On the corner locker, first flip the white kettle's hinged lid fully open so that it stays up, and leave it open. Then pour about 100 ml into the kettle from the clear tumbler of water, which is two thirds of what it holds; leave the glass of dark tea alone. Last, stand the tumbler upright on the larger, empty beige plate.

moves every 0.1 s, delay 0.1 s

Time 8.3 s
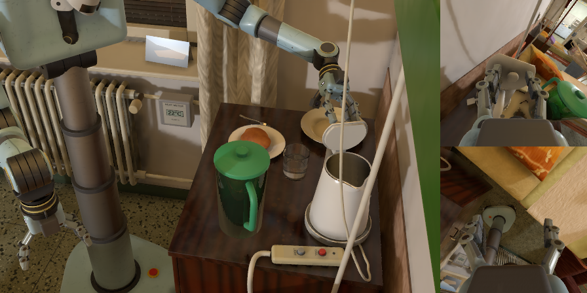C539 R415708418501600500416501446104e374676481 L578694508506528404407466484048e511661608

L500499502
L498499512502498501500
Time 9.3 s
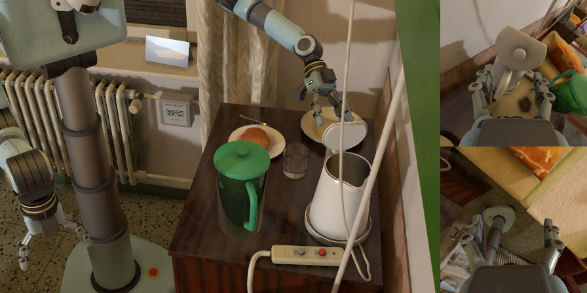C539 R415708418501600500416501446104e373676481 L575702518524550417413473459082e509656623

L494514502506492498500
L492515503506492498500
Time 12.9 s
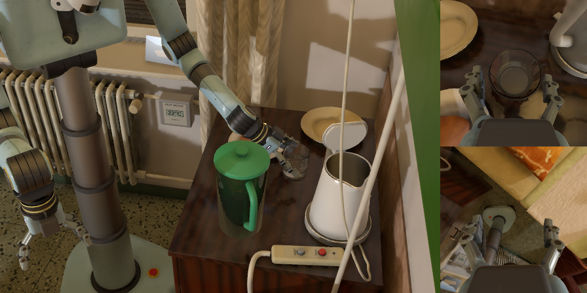C539 R415708418501600500416501446104e373676481 L558756541574567496494500400104e470687602

hold
hold
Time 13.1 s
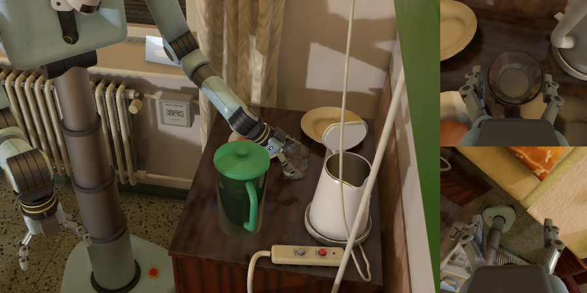C539 R415708418501600500416501446104e373676481 L559756541574567496494500400104e471687601

L499499500500499500465
hold
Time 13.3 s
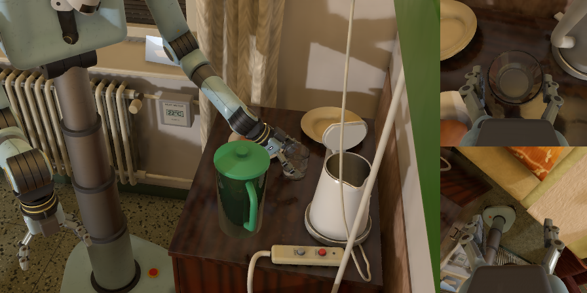C539 R415708418501600500416501446104e373676481 L559756541574567496494500400104e471687601

hold
hold
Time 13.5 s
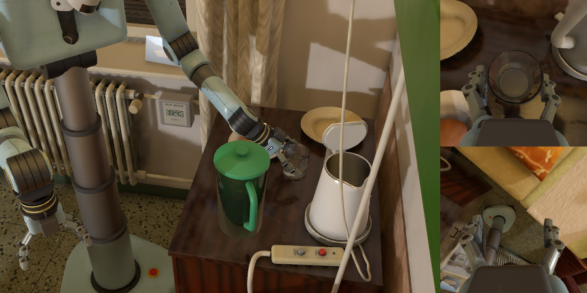C539 R415708418501600500416501446104e373676481 L559756541574567496495500400090e471687601

hold
hold
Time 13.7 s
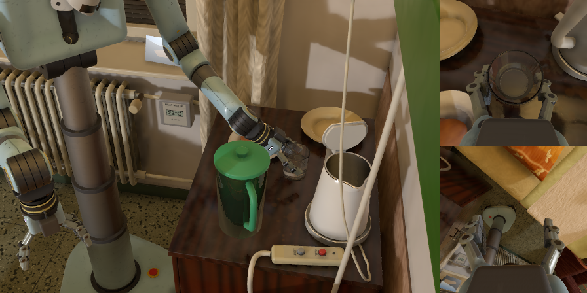C539 R415708418501600500416501446104e373676481 L559756541574567496495500400079e471687601

hold
hold
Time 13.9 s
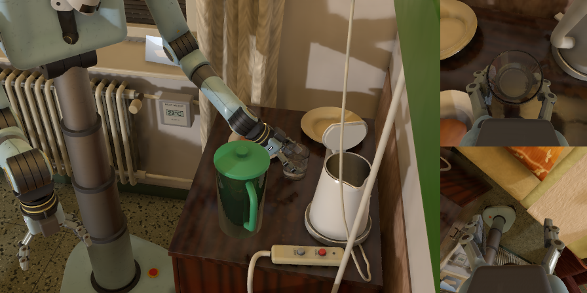C539 R415708418501600500416501446104e373676481 L559756541574567496495500400077e471687601

hold
L500489500500500501500
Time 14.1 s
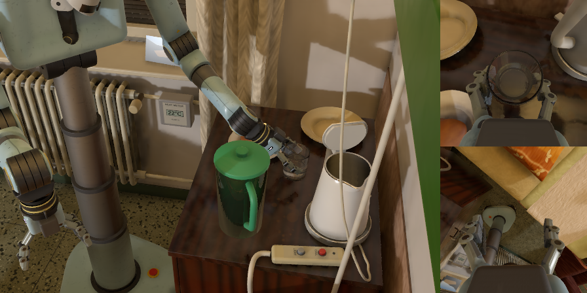C539 R415708418501600500416501446104e373676481 L559756541574567496495500400077e471687601

L500477499
L501464495499499501500
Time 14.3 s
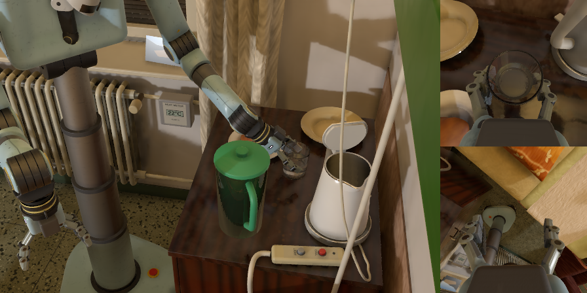C539 R415708418500600500416501446104e373676481 L559754541574568496495500400077e471687602

L501455492498498501500
L501449488497497502500
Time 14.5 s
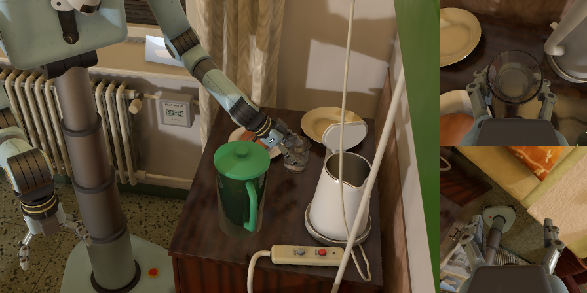C539 R415708418500600500416500446104e374676481 L559746540573568497496499400077e472686604

L500448484497495502500
L498448481497494503500
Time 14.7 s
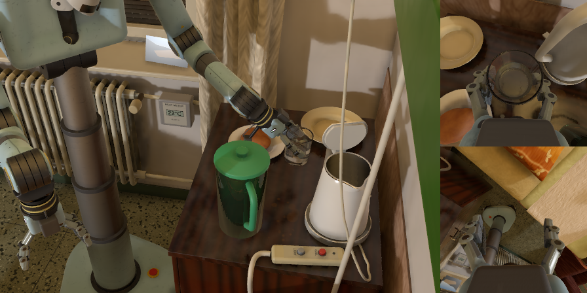C539 R415708418500600500416500446104e373676481 L559733537571570498500497400077e476685605

L496449478497494503500
L493451475497493503500
